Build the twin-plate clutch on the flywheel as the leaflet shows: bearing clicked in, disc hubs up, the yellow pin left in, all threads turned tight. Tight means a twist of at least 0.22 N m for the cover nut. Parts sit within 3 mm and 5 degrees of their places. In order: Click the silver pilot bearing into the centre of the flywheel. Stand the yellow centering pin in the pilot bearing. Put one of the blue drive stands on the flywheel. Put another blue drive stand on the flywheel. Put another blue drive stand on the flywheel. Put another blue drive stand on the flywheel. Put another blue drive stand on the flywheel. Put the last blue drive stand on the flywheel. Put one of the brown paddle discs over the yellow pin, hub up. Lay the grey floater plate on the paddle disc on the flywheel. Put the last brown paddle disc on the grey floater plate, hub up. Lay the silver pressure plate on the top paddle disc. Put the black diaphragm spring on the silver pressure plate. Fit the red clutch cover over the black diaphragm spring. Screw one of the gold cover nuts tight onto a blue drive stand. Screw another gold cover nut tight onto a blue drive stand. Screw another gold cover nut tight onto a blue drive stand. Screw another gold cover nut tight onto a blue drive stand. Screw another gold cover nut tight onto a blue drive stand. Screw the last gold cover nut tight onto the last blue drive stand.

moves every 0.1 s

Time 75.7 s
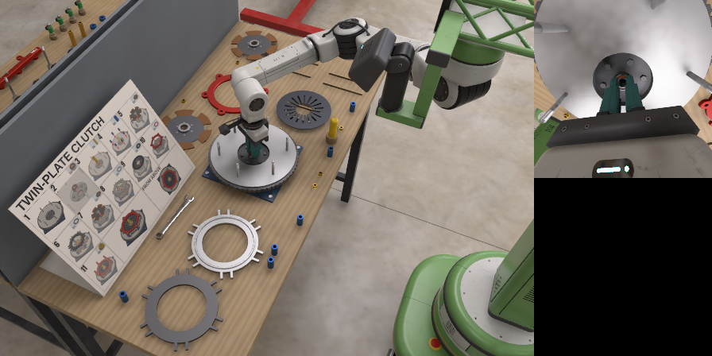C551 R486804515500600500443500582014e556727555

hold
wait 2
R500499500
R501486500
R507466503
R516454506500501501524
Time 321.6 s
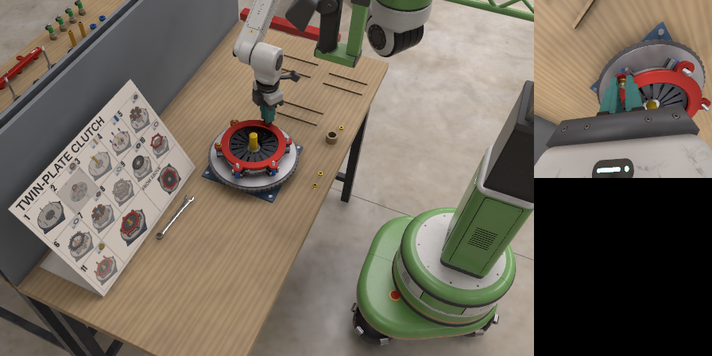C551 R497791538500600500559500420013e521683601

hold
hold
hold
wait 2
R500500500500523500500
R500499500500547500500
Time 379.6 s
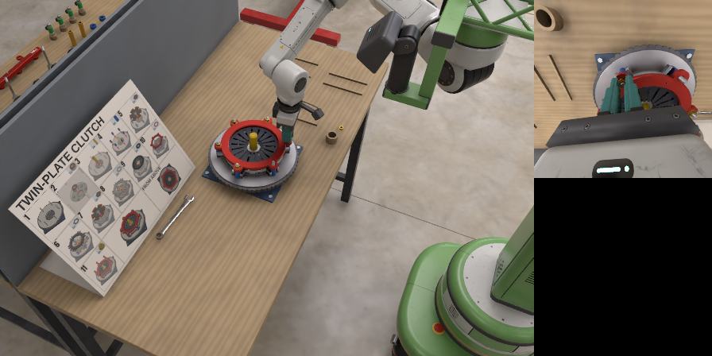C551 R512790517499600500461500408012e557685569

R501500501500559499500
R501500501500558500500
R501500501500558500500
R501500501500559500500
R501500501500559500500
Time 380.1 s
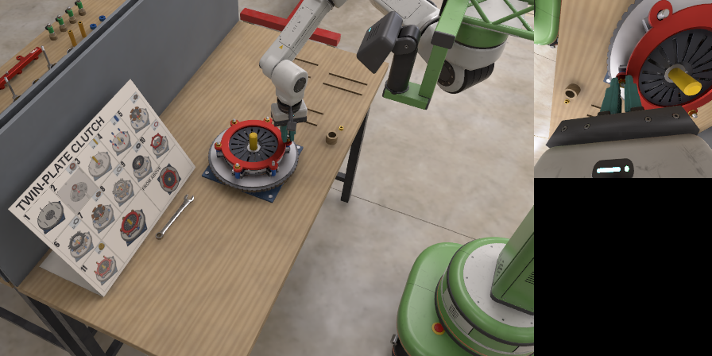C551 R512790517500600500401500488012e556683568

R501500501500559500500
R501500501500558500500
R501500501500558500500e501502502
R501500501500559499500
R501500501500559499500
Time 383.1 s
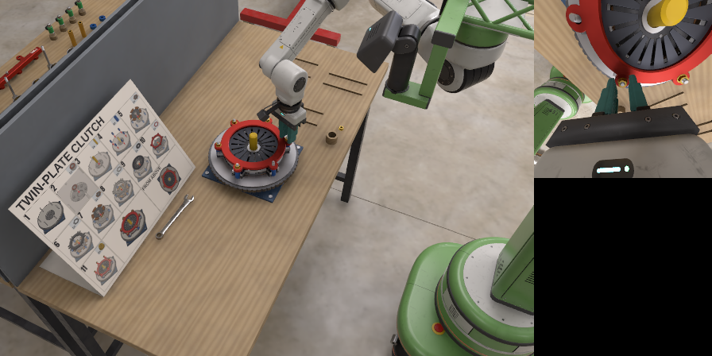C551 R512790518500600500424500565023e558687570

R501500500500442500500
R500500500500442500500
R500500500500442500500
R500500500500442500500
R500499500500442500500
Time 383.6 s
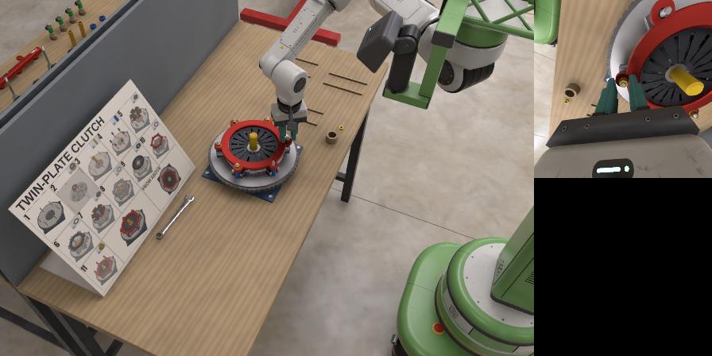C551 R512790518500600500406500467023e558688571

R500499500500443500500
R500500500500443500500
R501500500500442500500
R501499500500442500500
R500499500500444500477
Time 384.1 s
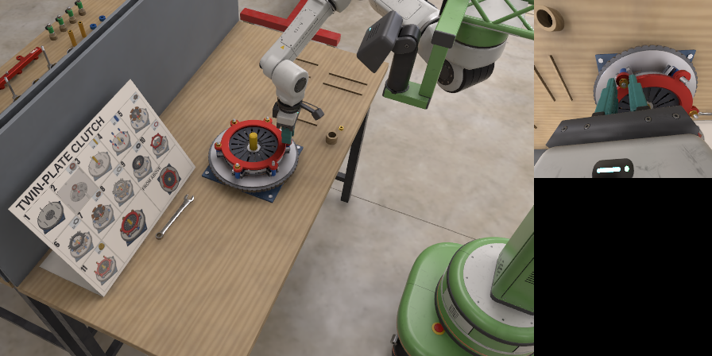C551 R512790518500600500481500402023e559689571

R500500500500454500500
R500500500500470500500
R500500500500505500500
R500500500500538500500e497496497
R500500501501555500500
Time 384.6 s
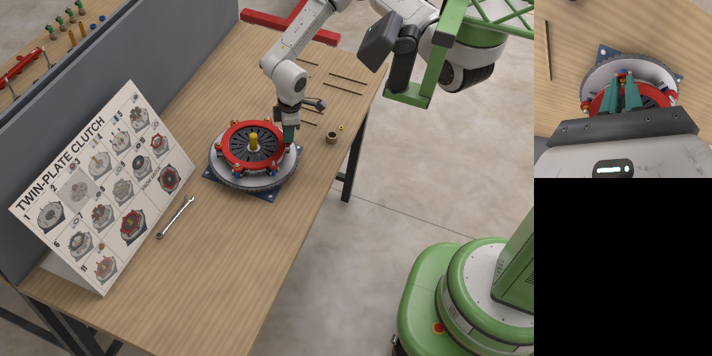C551 R513790517500600500501500400014e559689571

R500500501501558500500
R500500501500559500500
R500500501500560500500
R500500502500560500500
R500500502500559500500
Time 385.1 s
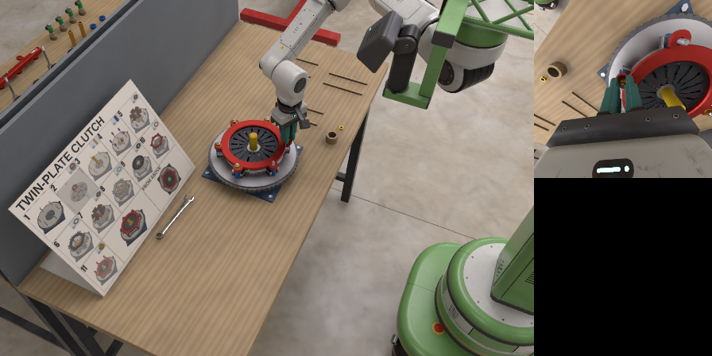C551 R512790517500600500414500448013e558688570

R500500502501559500500
R501500502501559500500
R501500502501559500500
R501500502500559499500
R502500502500560499500
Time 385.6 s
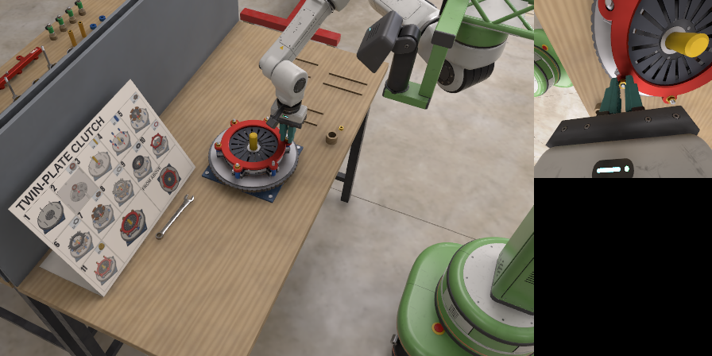C551 R512790517500600499412500548013e558688570

R502500502501560499500
R502500502501559499500
R502500502501559499500
R502500502500559499500
R503500501500559499500e498494497
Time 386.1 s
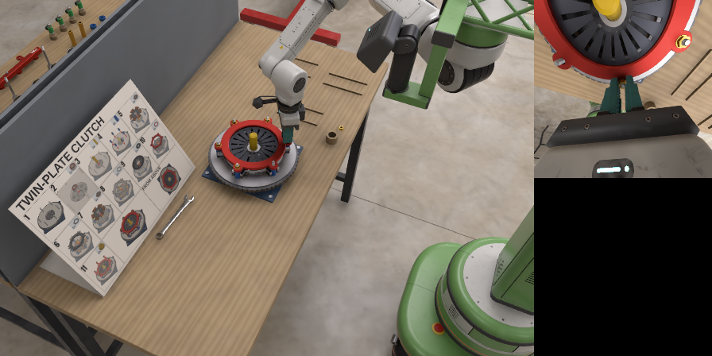C551 R512790517500600499498501600013e558686570

R503500501500559499500
R503500501500559499500
R503500501500559499500
R502500500500559499500
R502500500500559499500
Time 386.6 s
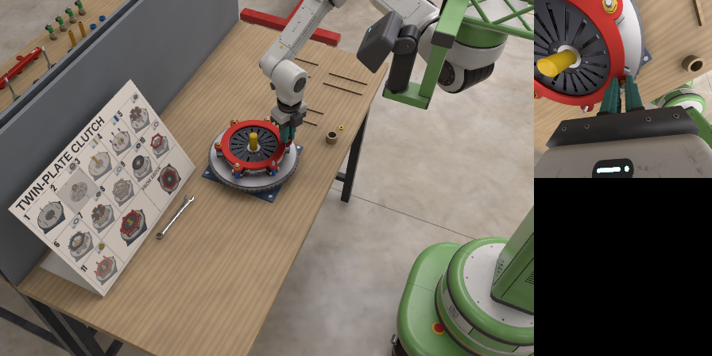C551 R512790518499600500585501552013e557684568

R502500500500557499510
R502500500500547500500
R501500500500535500500
R501500499500519499500
R500500500500507499500
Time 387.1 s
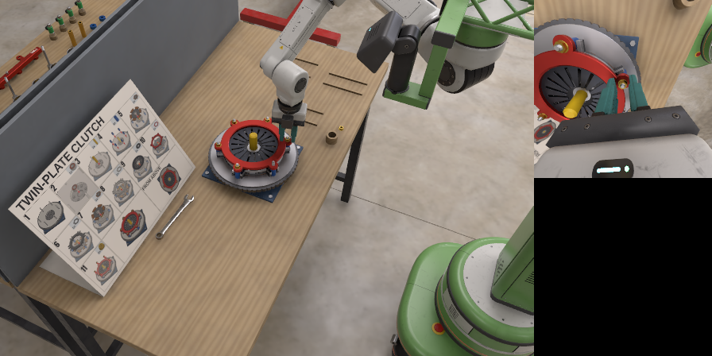C551 R512790517500600500598500482023e556682567

R500500500500501500500
hold
hold
R500499500
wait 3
R500500500500477500500
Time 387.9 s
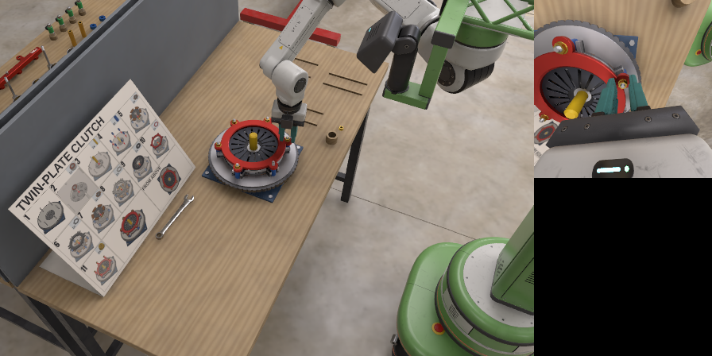C551 R512790518500600500599500484023e556682567

R500500500500453500500
R500500500500443500500
R501500499500443500500
R501500500500442500500
R500499500500442500500
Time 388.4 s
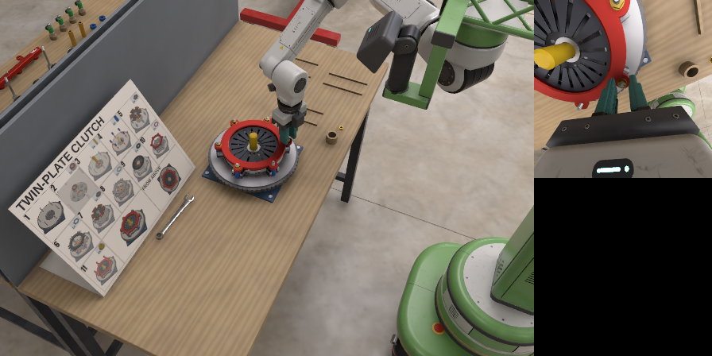C551 R513790517500600500565500576023e557684569

R500499500500442500500
R500500500500442500500
R500500500500442500500
R500500500500442500500
R500499500500442500500
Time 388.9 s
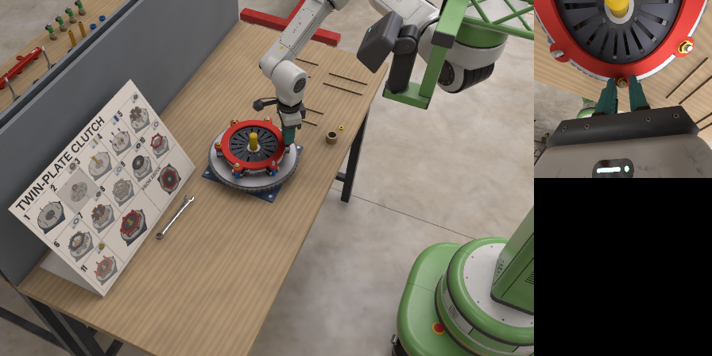C551 R512790517500600500467500594023e558687570

R500499500500442500500
R500500500500442500500
R501500500500443500500
R501500500500443500500
R500500500500442500500
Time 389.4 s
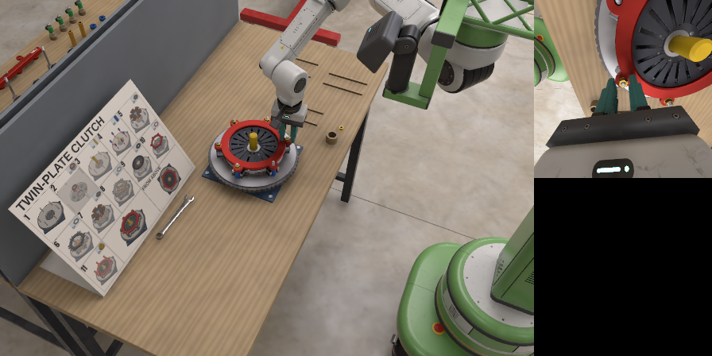C551 R512790518500600500402500519023e558688570

R500500500500442500500
R500499500500442500500
R500499499500442500500
R500500500500442500500
R500500500500442500500
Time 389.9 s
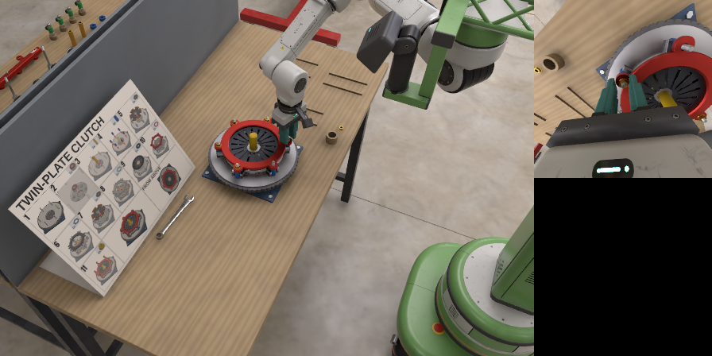C551 R512790517500600500435500424023e559689571

R500499500500442500500
R500499500500442500500
R501500500500444500477
R500500500501454500500
R500500500501470500500
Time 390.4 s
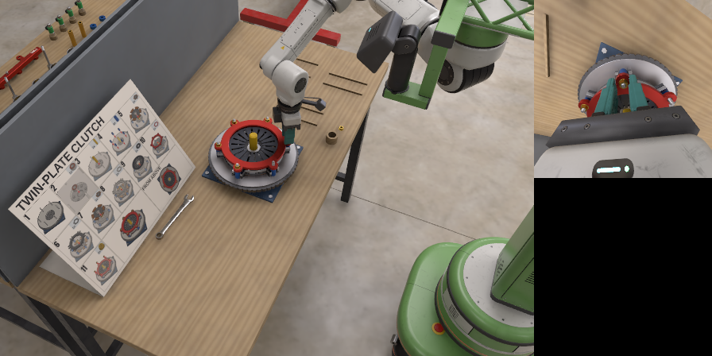C551 R512790517500600500522500402023e559690571

R500500500500505500500e498497498
R500500500500538500500
R500500501500555500500
R500500501500558500500
R500500501500558500500
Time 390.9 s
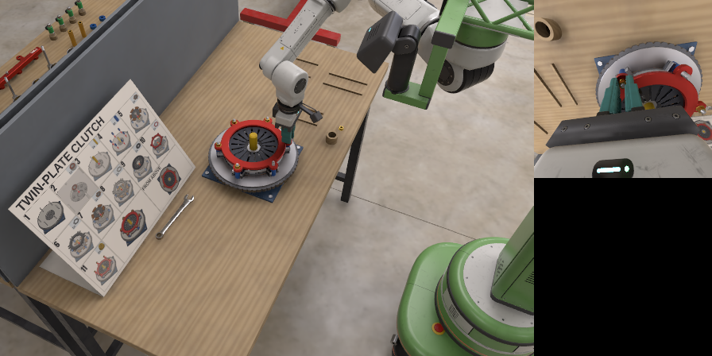C551 R512790517500600500452500412013e558689571

R500500501500559500500
R500500501500559500500
R500500502500558500500
R500500502500558500500
R501500502500559500500
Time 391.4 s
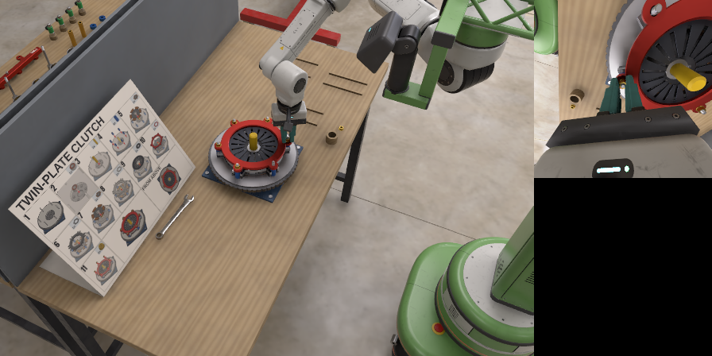C551 R512791517500600499400500498013e558689570

R501500502501559500500
R501500502501558499500
R501500502501558499500
R502500502500558500500
R502500502501558500500
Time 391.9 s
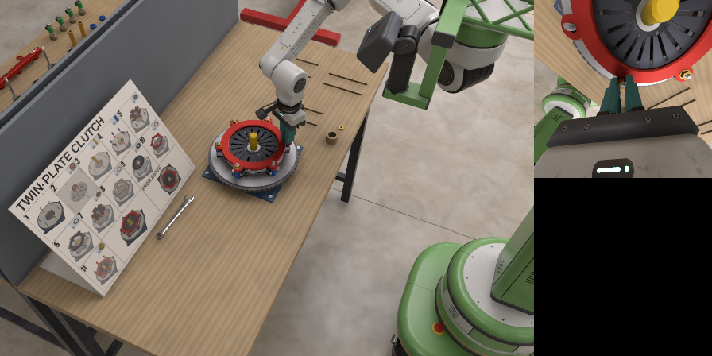C551 R512791517499600499449500586013e558688570

R502500502501558499500e497494497
R501500501500558499500
R501500501500558500500
R500500501500559500500
R500500501500559499500
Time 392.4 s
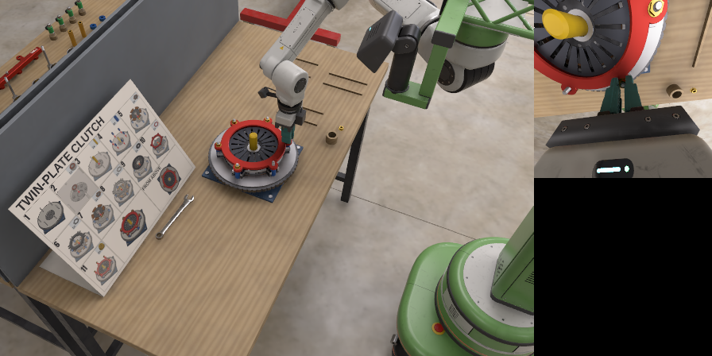C551 R512791517500600499549501587012e557686569

R500500501500558499500
R501500501501558500500
R501500502501558500500
R501500502500556500511
R501500502500547499500
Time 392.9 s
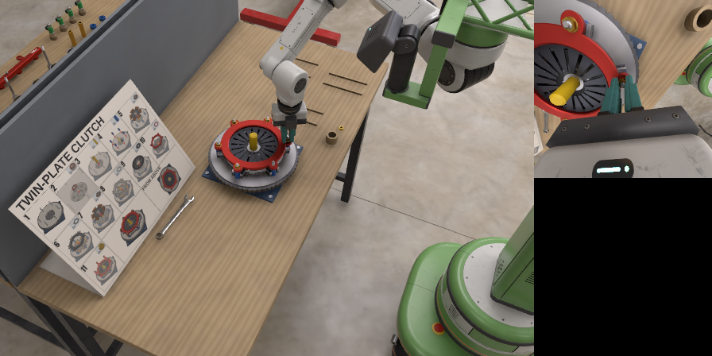C551 R512791517499600499600501504012e557684568

R501500502501530499500
R501500502501495500500
R501499500500463500500
R500499499500446500500
R500500500500442500500
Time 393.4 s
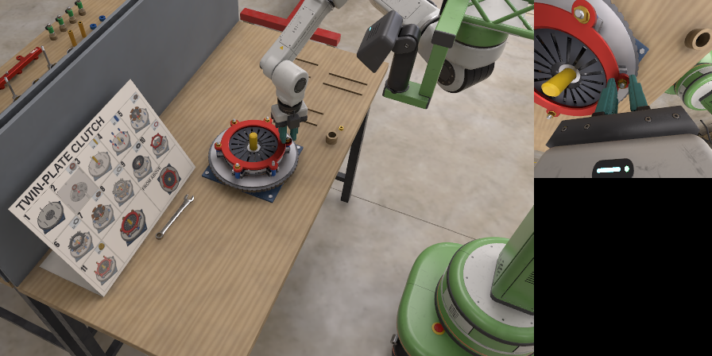C551 R512791518500600500591500542023e557684569

R500500500500442500500
R500500500500442500500
R500500499500442500500
R501500500500442500500
R501499500500442500500
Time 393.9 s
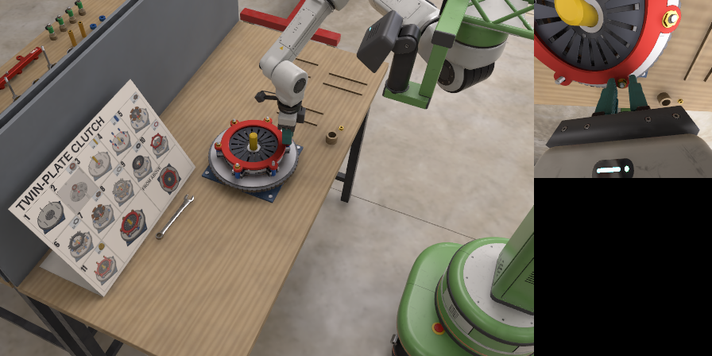C551 R513791518500600500508500600023e558687570

R500499500500442500500
R500499499500442500500
R500500500500442500500
R500500500500442500500
R500500500500443500500
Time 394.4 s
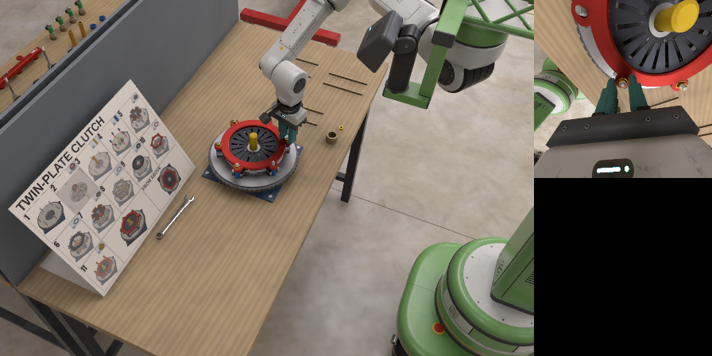C551 R512791517501600500418500557023e558688570

R500500500500443500500e500499500
R500500500500442500500
R500499500500442500500
R501499500500442500500
R501500500500442500500
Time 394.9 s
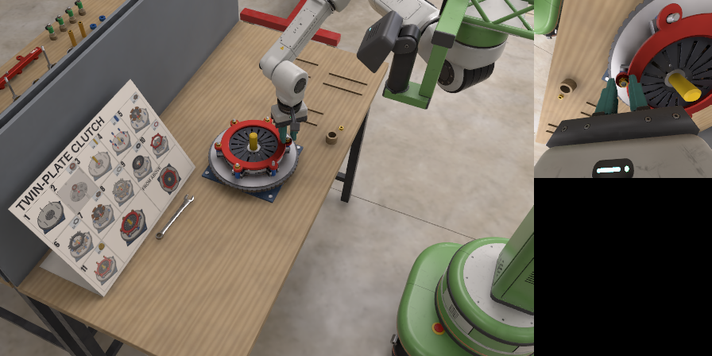C551 R513791518500600501409500457023e558688570

R500500499500442500500
R500500500500442500500
R500499500500442500500
R500499500500442500500
R500499500500444500477
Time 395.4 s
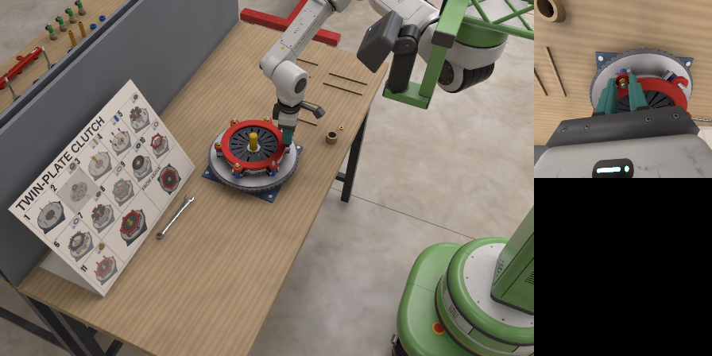C551 R512791517500600500492500400023e559689571

R500500500500454500500
R500500500500467500500
R500500500500482500500
hold
hold
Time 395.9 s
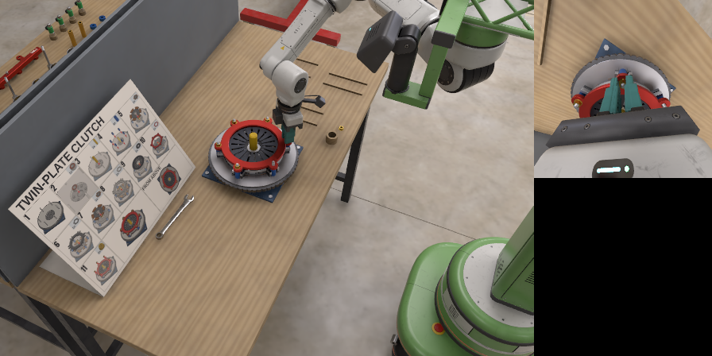C551 R512791517500600500532500405012e559690571

hold
hold
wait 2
R500500501500523500500
R500500501500546500500
R500500501500557500500
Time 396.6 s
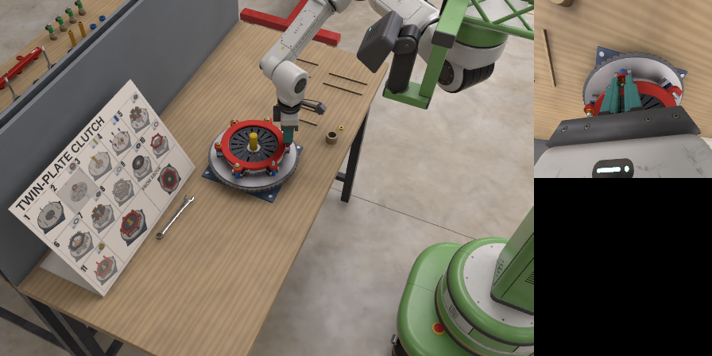C551 R512791517500600500491500400012e559690571

R500500501500558500500
R500500501500558500500
R500500501500559499500e498496498
R500500501500559499500
R500500502500559500500
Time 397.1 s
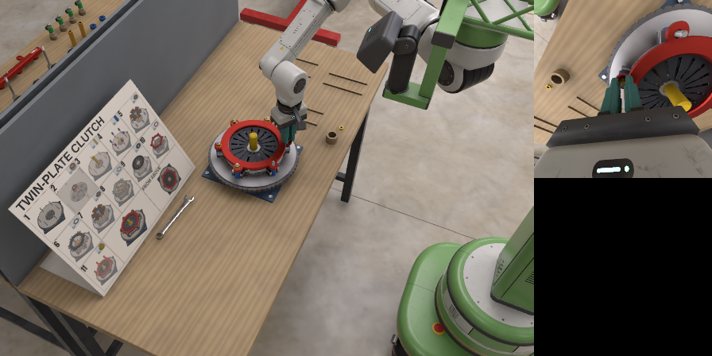C551 R512791517500600500409500458012e558689570

R501500502501558500500
R501500502501558500500
R501500502501559500500
R501500502500559499500
R501500502500558499500
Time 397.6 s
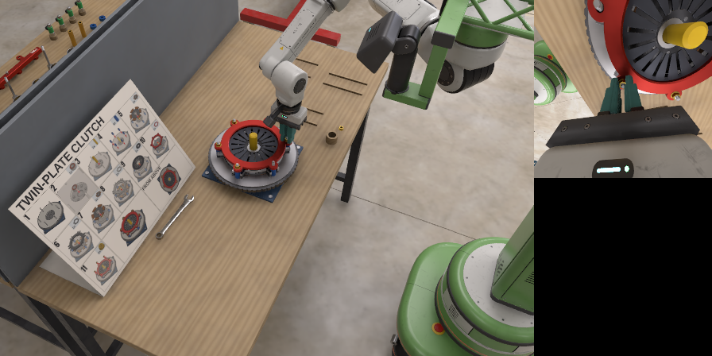C551 R512791517500600499418500558012e558688570

R502500502500558499500
R502500502501559499500
R502500502501559499500
R502500501501558499500
R502500501500558499500
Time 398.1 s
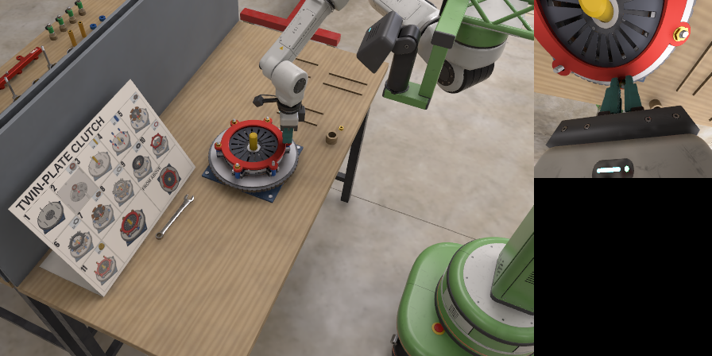C551 R512791517499600499509501600012e557687570

R502500501500559499500
R502500501500559499500
R502500501500558499500
R502500501500558499500
R502500500500559499500
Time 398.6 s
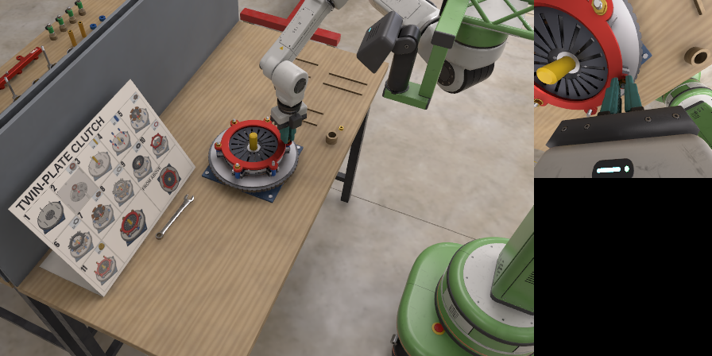C551 R512791517499600500591501542012e557685569

R502500500500557499511
R501500500500547499500
R501500500500530499500
R501500500500496499500
R501500500500463500500
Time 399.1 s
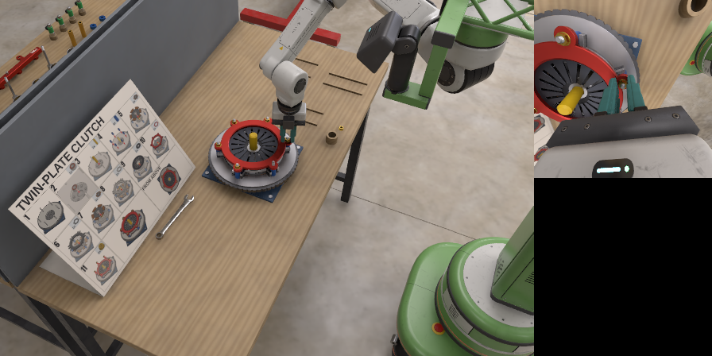C551 R512791518500600500600500502022e556684568

R501500500500446500500
R500499500500442500500
R500499500500442500500
R500500499500442500500
R501500499500442500500
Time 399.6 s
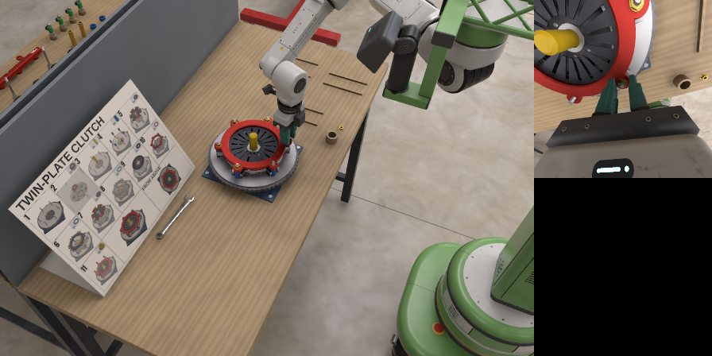C551 R512791517500600500548500587023e557686569

R500500500500442500500
R500499500500442500500
R500499500500442500500
R500500500500442500500
R500500500500442500500
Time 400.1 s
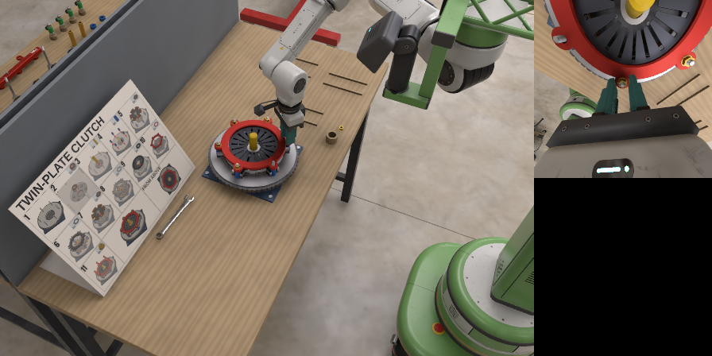C551 R512791517500600500448500586023e558688570

R500500500500442500500
R501500500500442500500
R501500500500442500500e500499500
R500499500500442500500
R500499500500442500500
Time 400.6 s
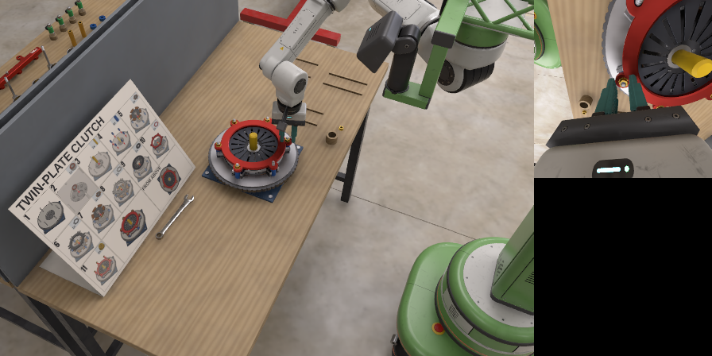C551 R512791518500600500400500498023e558688570

R500500500500443500500
R500500500500443500500
R500500500500442500500
R500499500500442500500
R500499500500442500500
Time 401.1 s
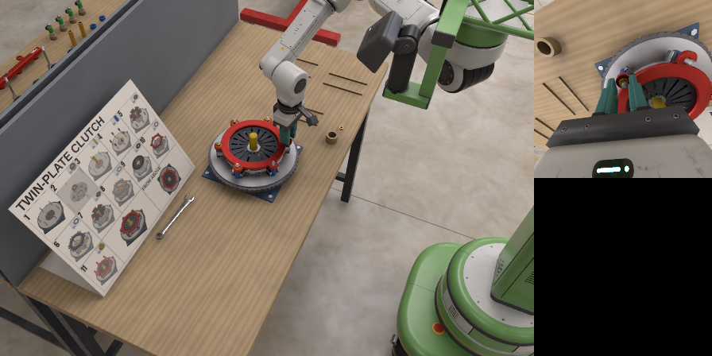C551 R512791518500600500452500412023e559689571

R500500500500442500500
R500500500500444500477
R500500500500454500500
R500499500500466500500
R500500500500482500500
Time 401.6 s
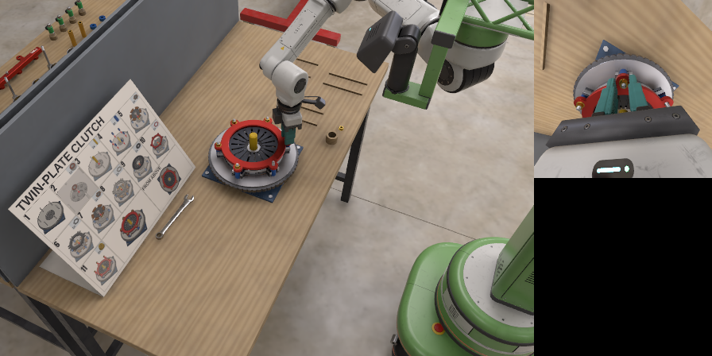C551 R512791518500600500530500405022e559690571

R500500500500494500500
hold
hold
hold
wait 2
R500500501501523500500
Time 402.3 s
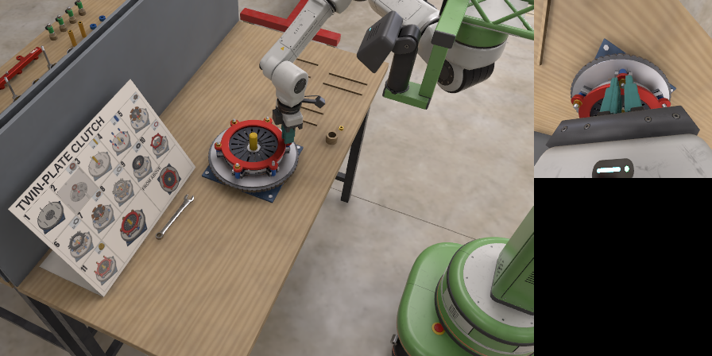C551 R512791517500600500529500404012e559690571

R500500501500546500500
R500500501500557500500
R500500501500559500500
R500500501500559500500
R500500501500559500500e498496498
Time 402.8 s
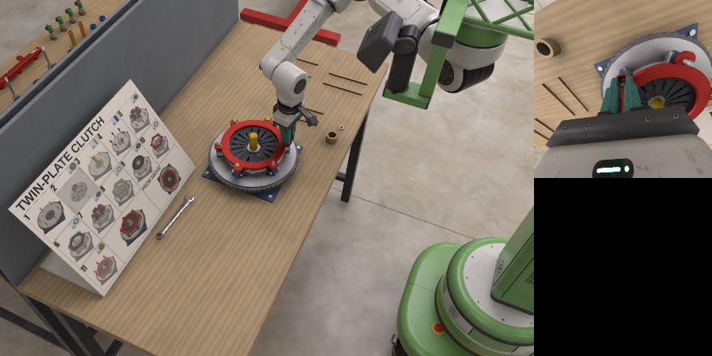C551 R512791517500600500434500425012e559690571

R500500501500558500500
R501500502500558500500
R501500502500559500500
R501500502500559500500
R501500502500559499500
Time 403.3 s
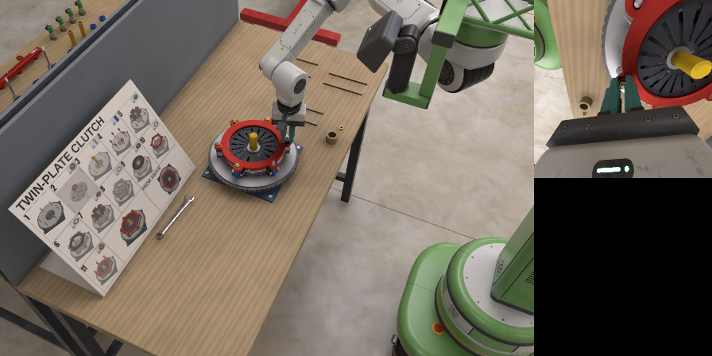C551 R512791517500600500402500519012e558689570

R501500502500559499500
R501500502501559499500
R501500502501558499500
R502500501501558499500
R502500501501559500500
